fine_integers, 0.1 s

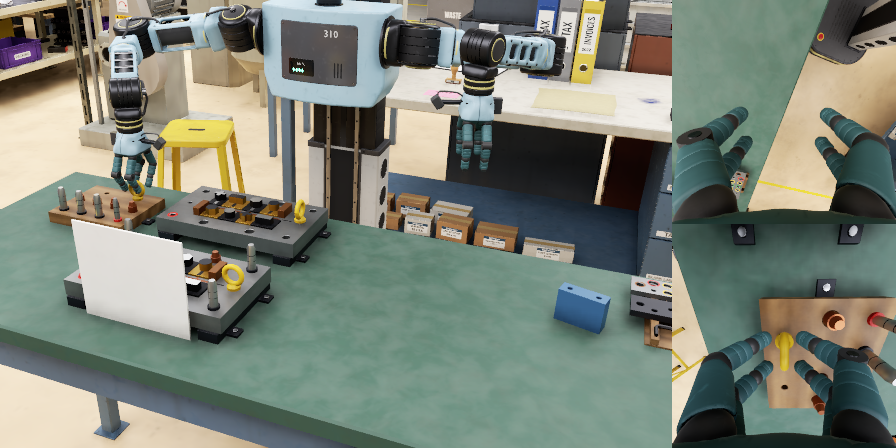R 406 -345 66, 0 0 -100, 100 0 0, 24, tips 19 -20 131, 19 20 131, -19 20 131, -19 -20 131. L 302 419 215, 0 0 -100, -95 -33 0, 75, tips 18 45 131, 19 -45 131, -19 -45 132, -19 44 131. Base. Camera 1655 651 717, -84 -33 -44, -37 93 1
40627,-34464,6552,22180,22208,17,2423,1873,-2031,13053,1857,2012,13066,-1857,1963,13082,-1857,-2042,13060,30221,41881,21502,25564,-18237,-25,7452,1830,4532,13112,1857,-4540,13118,-1857,-4477,13159,-1857,4443,13128,0,0,0

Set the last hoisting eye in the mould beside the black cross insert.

40632,-34422,5838,22173,22191,43,2507,1874,-2074,13056,1857,2004,13036,-1857,2002,13053,-1857,-2025,13058,30198,41882,21505,25565,-18236,-24,7458,1840,4562,13145,1857,-4560,13144,-1857,-4514,13156,-1857,4478,13127,7,-2,3
